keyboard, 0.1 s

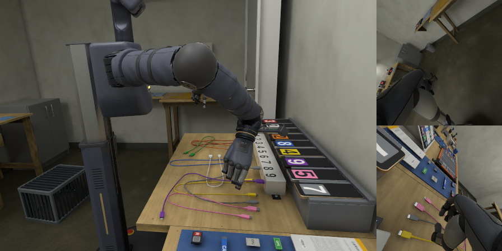R 131 374 630, -18 98 7, -35 1 -94, 8, tips 18 30 106, 18 63 108, 6 44 74, -10 40 66, -22 40 59. L 55 288 1429, -17 98 -8, 43 0 -90, 71, tips 15 12 123, 15 -104 124, 6 -43 74, -10 -40 67, -21 -39 60. Base. Camera 432, -1 28 96, 100 5 0

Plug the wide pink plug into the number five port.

R> a2 f6 s6
